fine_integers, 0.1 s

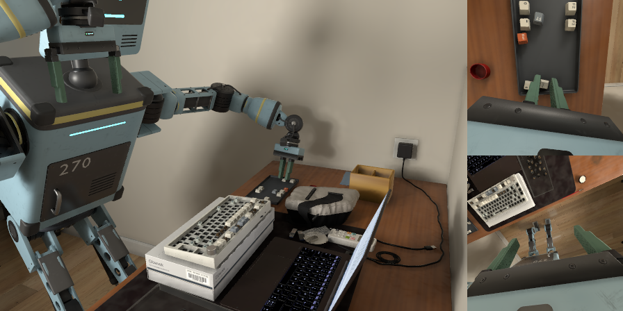R 400 -149 1216, 1 0 -100, 0 -100 0, 110. L 374 647 776, -2 -31 -95, -100 6 0, 20. Base. Camera 1073 -561 1319, -59 75 -31, 79 61 -2
40025,-14897,121585,-31395,-4,-125,11000,37420,64694,77641,19826,-21140,3105,2000,0,0,0

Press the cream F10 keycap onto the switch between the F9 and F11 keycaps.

40007,-14913,121590,-31393,-3,-126,11000,37419,64694,77141,19834,-21143,3105,2000,4,-6,-2
